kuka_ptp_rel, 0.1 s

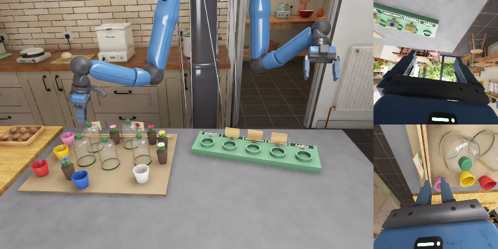R joints 67 13 102 -7 -105 32, 237 -653 1009, -3 -21 -98, 98 -19 1, 26. L joints 32 -2 135 42 -101 -42, 462 283 1142, 64 -37 -67, 50 87 0, 94. Torso joints 804. Base. Camera 1232 -469 1487, -84 22 -50, 27 96 -4

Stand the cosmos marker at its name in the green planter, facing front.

R: PTP_REL {A1 0.12, A2 0.02, A3 -0.29, A4 0.10, A5 0.24, A6 0.22}
